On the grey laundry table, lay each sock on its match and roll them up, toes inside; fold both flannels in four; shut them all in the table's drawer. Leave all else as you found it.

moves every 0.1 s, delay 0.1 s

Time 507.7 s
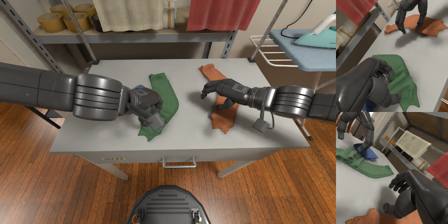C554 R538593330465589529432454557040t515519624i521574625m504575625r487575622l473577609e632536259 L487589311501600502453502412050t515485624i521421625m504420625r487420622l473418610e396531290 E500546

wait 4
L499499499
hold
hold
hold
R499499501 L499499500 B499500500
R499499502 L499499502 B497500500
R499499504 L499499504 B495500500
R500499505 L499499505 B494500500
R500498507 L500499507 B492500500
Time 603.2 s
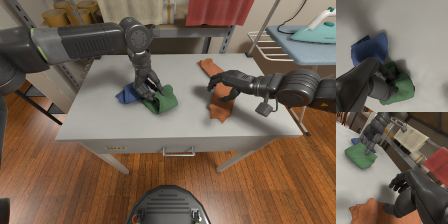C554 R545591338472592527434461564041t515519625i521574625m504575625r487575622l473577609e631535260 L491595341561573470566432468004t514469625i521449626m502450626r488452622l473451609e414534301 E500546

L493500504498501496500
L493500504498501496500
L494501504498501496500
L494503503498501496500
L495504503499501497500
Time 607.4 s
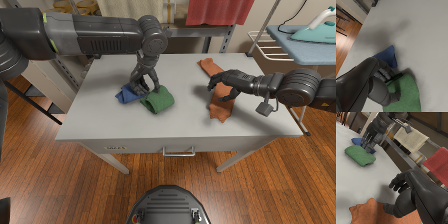C554 R545591338472592527434461564041t515519625i521574625m504575625r487575622l473577609e631535259 L483594345527595486584470455040t515481624i521426625m504425625r488425622l473423609e423525302 E500546

L500490498507500512500e521486500
L500489498507500512500
L501489498507500512500
L501490498506500512500
L501489498506500512500
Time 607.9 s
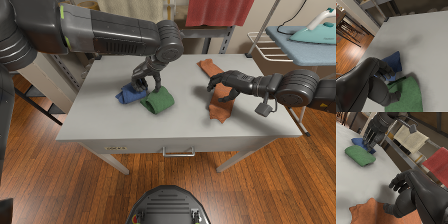C554 R545591338472592527434461564041t515519625i521574625m504575625r487575622l473577609e631535260 L483591346507600497588492453040t515481624i521426625m504425625r488425622l473423609e432520303 E500546

L501489499506500511500
L500492499505500508500
hold
hold
L499499499
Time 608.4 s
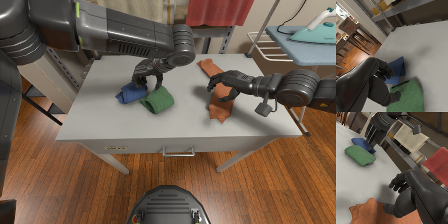C554 R545591338472592527434461564041t515519625i521574625m504575625r487575622l473577609e631535260 L483588346493600504588507453040t515481624i521426625m504425625r488425622l473423609e439517302 E500546

hold
B499497500
B495490500
B488478500
B482466500
B477456500
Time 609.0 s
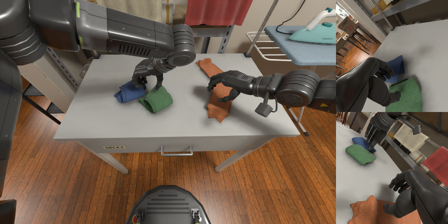C554 R546591337473592527434462564041t515519625i521574625m504575625r487575622l473577609e633535259 L483588346494600503588507453040t515481624i521426625m504425625r488425622l473423609e441516301 E500546

B473448500
B470443499
B469440500
B468440500
B469442500
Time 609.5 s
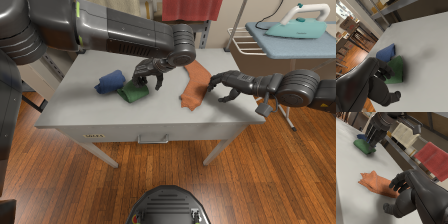C554 R545591338472592527434461564041t515519625i521574625m504575625r487575622l473577609e631535260 L483587346494600503588507453040t515481624i521426625m504425625r488425622l473423609e440517302 E500546

B472448499
B477455499
B482464500
B487474500
B492486500
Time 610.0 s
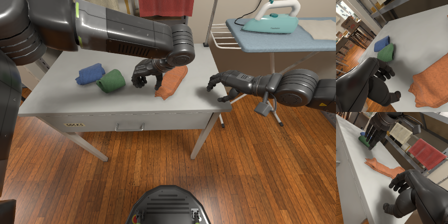C554 R545591338472592527434461564041t515519625i521574625m504575625r487575622l473577609e630535261 L482587346493600504588508453040t515481624i521426625m504425625r488425622l473423609e438517303 E500546

L498499499
hold
hold
hold
hold
